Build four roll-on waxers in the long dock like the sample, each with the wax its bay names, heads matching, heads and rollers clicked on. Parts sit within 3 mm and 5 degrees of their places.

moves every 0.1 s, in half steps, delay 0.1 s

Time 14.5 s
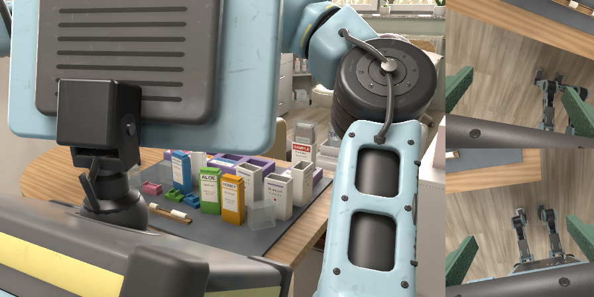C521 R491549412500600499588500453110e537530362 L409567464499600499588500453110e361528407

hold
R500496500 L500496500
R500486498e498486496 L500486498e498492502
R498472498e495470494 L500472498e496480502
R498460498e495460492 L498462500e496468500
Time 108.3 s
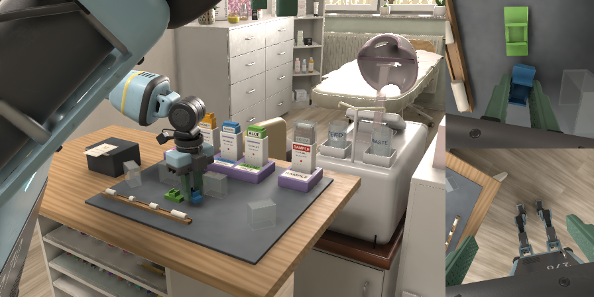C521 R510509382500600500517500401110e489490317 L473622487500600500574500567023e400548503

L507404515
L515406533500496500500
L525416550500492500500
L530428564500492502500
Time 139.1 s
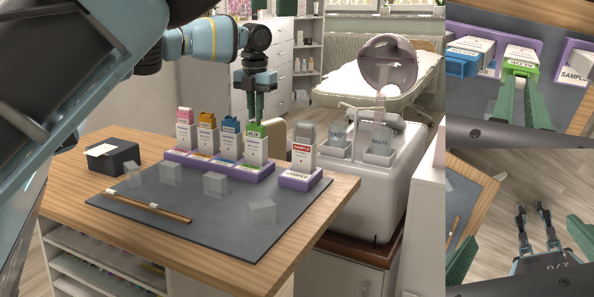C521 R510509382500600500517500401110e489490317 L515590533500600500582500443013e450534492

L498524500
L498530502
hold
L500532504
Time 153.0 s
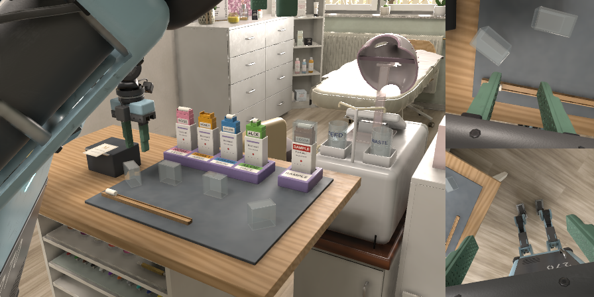C521 R510509382500600500517500401110e489490317 L433605508500600500583500444046e359566484

L434574464
L445560471500498500500
L462544479
L479524490
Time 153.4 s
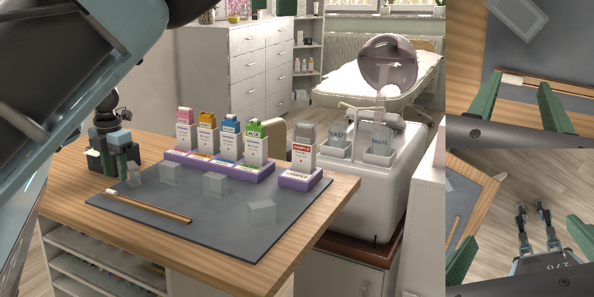C521 R510509382500600500517500401110e489490317 L421620501500600500583500444046e348570472

L494508497
hold
hold
L500514500500500502500
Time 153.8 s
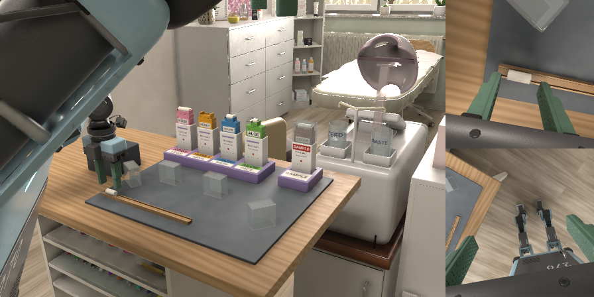C521 R510509382500600500517500401110e489490317 L419622500500600500583500444046e348571471

L498526502
L500520502
L500510500
hold
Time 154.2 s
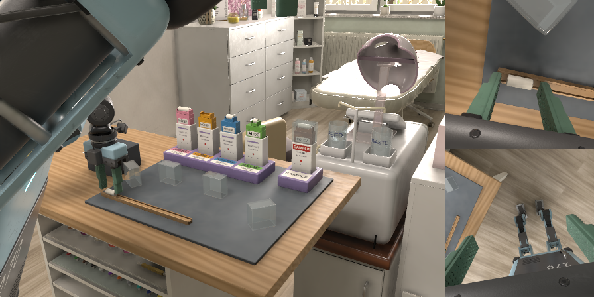C521 R510509382500600500517500401110e489490317 L419626500499600500583500444046e348571471

hold
L500500500498500500474
hold
hold
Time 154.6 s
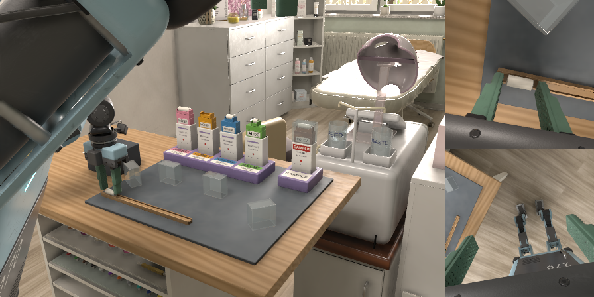C521 R510509382500600500517500401110e489490317 L419626500499600499583500444033e348571471

hold
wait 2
L500484500e498488504
L504464504
L520438516
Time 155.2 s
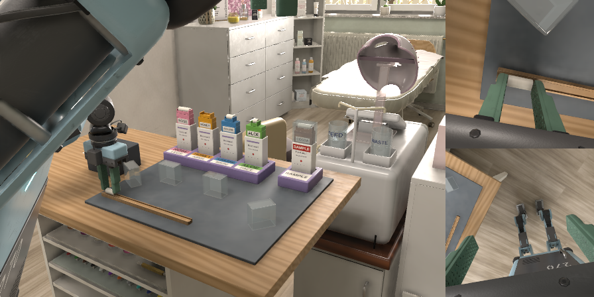C521 R510509382500600500517500401110e489490317 L419625500499600499583500444031e348570472

L535420529
L546418540
L554422545
L559424549e558458559
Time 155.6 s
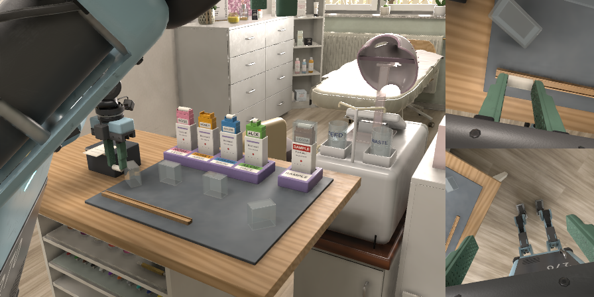C521 R510509382500600500517500401110e489490317 L427607507499600499583500444031e358565484

L559426551502500500500e559446555
L561430551e567452550
L565436554
L570456560
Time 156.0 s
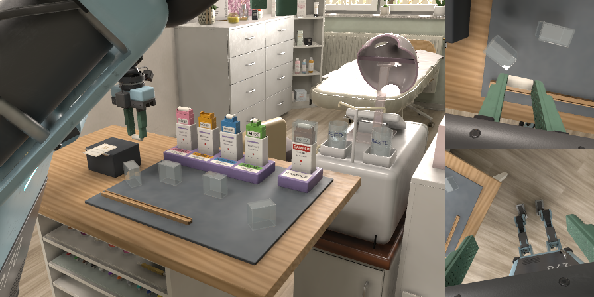C521 R510509382500600500517500401110e489490317 L440591519499600499583501445031e373555495

L576476567
L581492569
L581498571
L581502571
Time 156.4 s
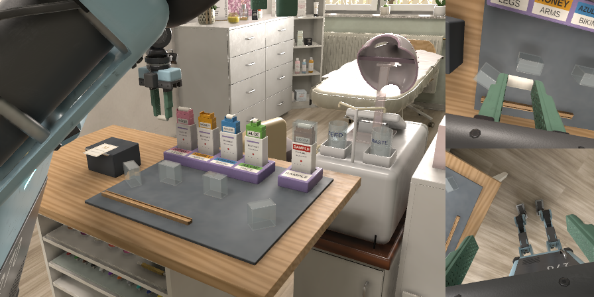C521 R510509382500600500517500401110e489490317 L457586534499600499583501445031e393547502

L581502569
L574502566
L568502562
L555502549
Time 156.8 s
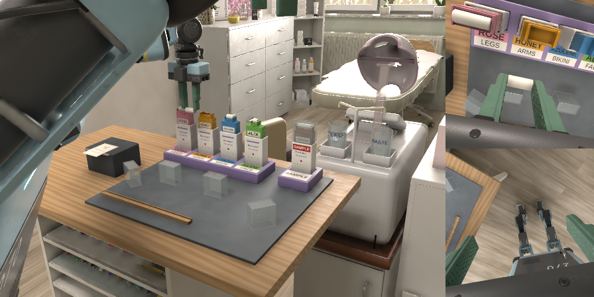C521 R510509382500600500517500401110e489490317 L474585549499600499583501445031e416538503

L537504535
L520504522
hold
hold
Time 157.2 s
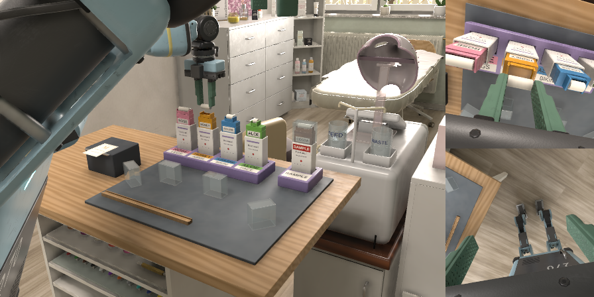C521 R510509382500600500517500401110e489490317 L481586555499600500583501445031e427536501

L498500500
hold
L500504500
L500512500
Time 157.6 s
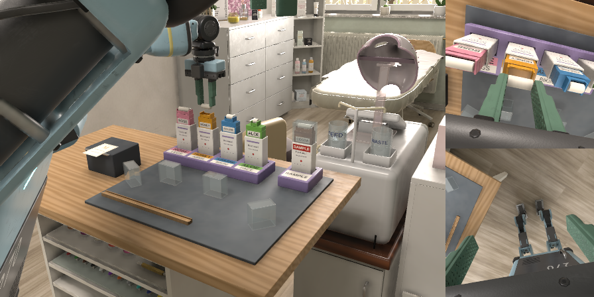C521 R510509382500600500517500401110e489490317 L481586555499600500583501445031e427536501

L498518500500502498500
L498518500
L500514500500500500500
L500512500
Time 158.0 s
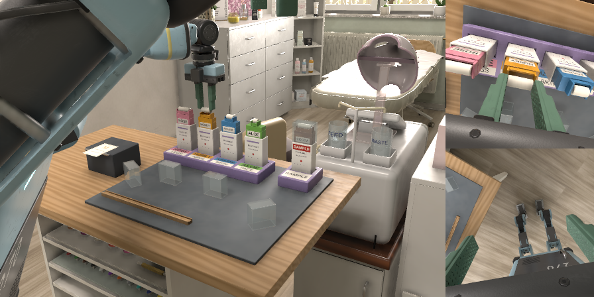C521 R510509382500600500517500401110e489490317 L481589555500600500583500444031e426537502

L500512500
L500516500
L500518500
L500526500
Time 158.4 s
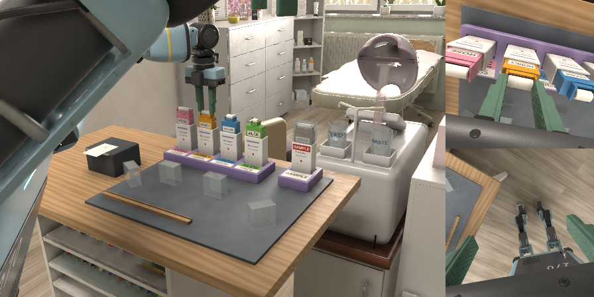C521 R510509382500600500517500401110e489490317 L481591555499600500583501444031e426538502

L500530502
L498532504
hold
L498530504
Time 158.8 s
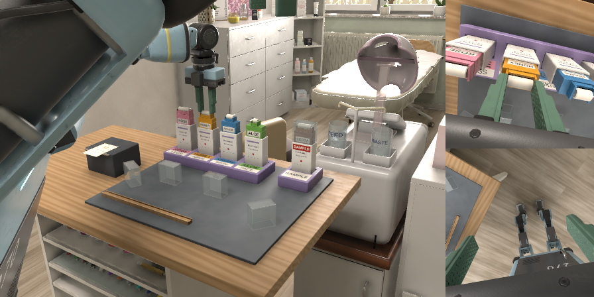C521 R510509381500600500517500401110e489490317 L481591555500600501583500444031e426538502

hold
L498524504
L498508504
L498494502
L500492502
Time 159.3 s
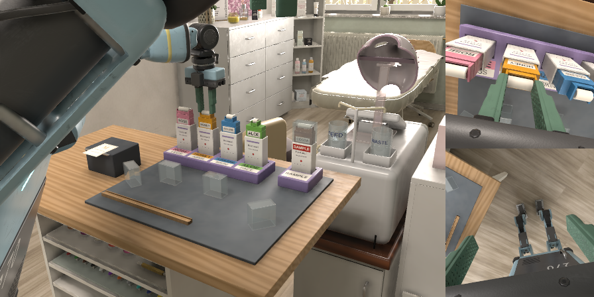C521 R510510382499600500517500401110e489490317 L481591555500600500583500444031e426538502

hold
hold
hold
hold
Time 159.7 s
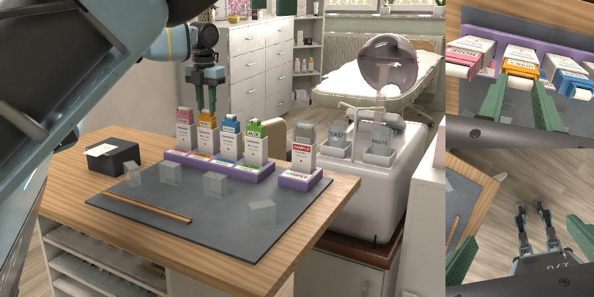C521 R510509382500600500517500401110e489490317 L481590555500600500583500444031e426537502

L498504500
L498506500
hold
L500502500500500500510
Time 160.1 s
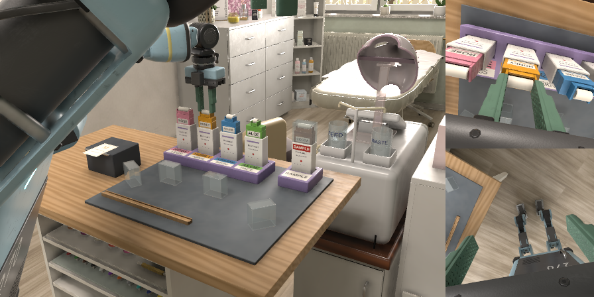C521 R510509382500600500517500401110e489490317 L481591555500600500583500444031e426538502

L500500500500500500509
hold
hold
hold
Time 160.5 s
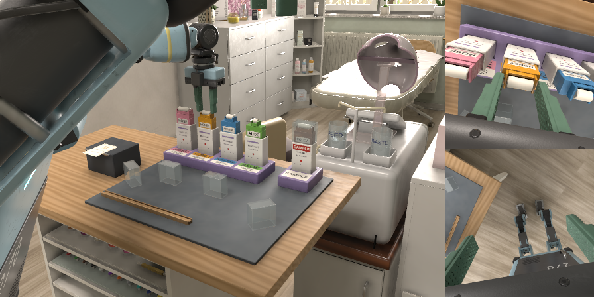C521 R510509382500600500517500401110e489490317 L481591555500600500583500444040e426538502

hold
L500490500
L500480498
L493484491
L484494481500500500532
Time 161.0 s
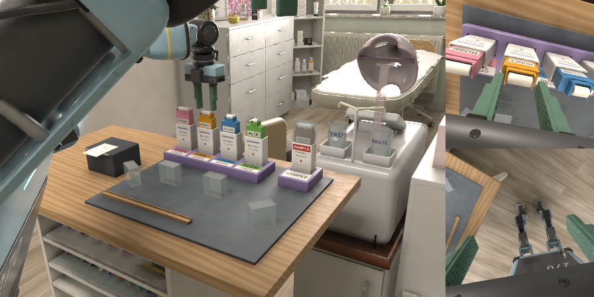C521 R510509382500600500517500401110e489490317 L481588555500600500583500444040e426537502

L468502463
L457504446
L448516436
L446532431
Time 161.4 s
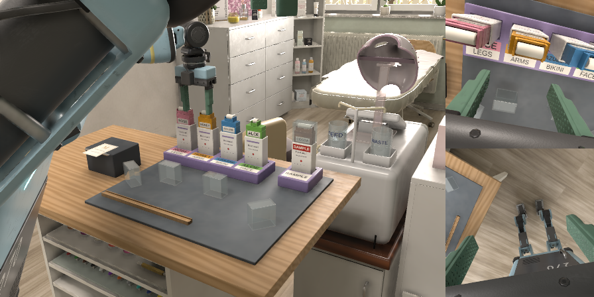C521 R510509382500600500517500401110e489490317 L472590544500600500583500444072e406541504

L448552432
L452566438
L455572442
L455572444
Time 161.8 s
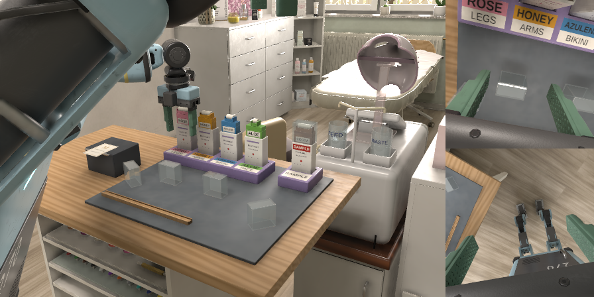C521 R510509382499600500517500401110e489490317 L461603529500600500583500444072e390550502

L461560451
L473544464
L484526479
hold
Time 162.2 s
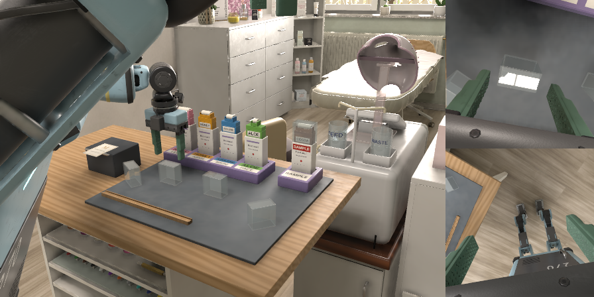C521 R510509382500600500517500401110e489490317 L455613521500600500583500444072e382554499

L500502500500498502500
hold
L500500500
hold
L500522500
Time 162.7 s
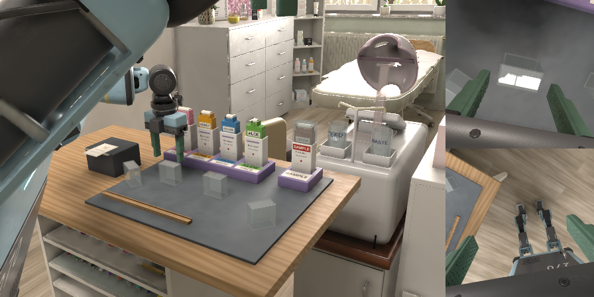C521 R510509382500600500517500401110e489490317 L455613521499600500583501445072e382554499

L500554500e502494502
L500554500e506490503
L500530500e504496502
hold
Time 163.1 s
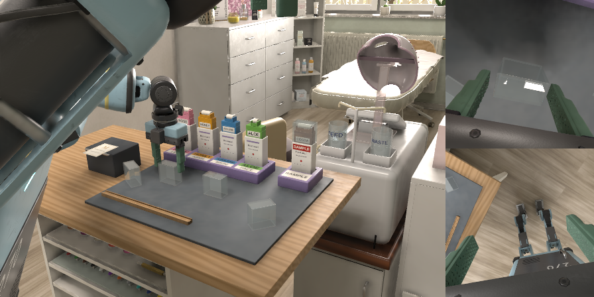C521 R510509382500600500517500401110e489490317 L455622521499600500583501445072e383553500

L500502500
L500500500500502498484
L500500500
L500500500500500500500
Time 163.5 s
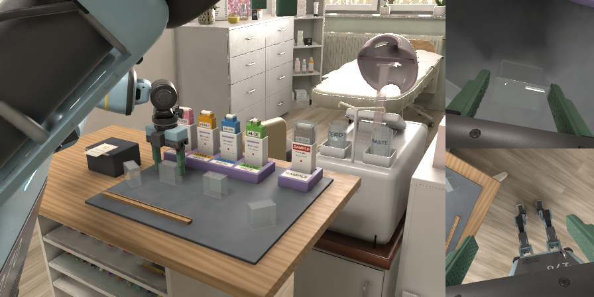C521 R510509382500600500517500401110e489490317 L455623521500600500583500444064e383553499

hold
hold
hold
L500484502
